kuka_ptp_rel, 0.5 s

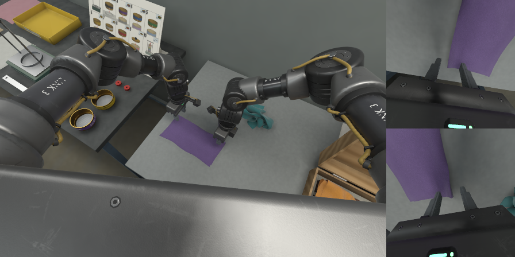R joints 74 7 -122 84 -55 -12 106, 452 -88 40, -1 1 -100, 89 -46 -1, 45. L joints 75 4 -124 61 -52 3 36, 554 112 40, 0 -1 -100, -89 45 0, 45. Torso joints 934. Base. Head 6 63. Camera 114 6 770, 45 5 -89, 10 -100 0

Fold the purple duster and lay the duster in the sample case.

R: PTP_REL {A1 4.10, A2 -0.60, A3 -0.53, A4 2.55, A5 -0.46, A6 2.57, A7 -10.82}
R: GRIP(52.6)
L: PTP_REL {A1 1.46, A2 7.73, A3 6.38, A4 17.06, A5 -5.50, A6 -8.94, A7 19.12}
L: GRIP(52.4)
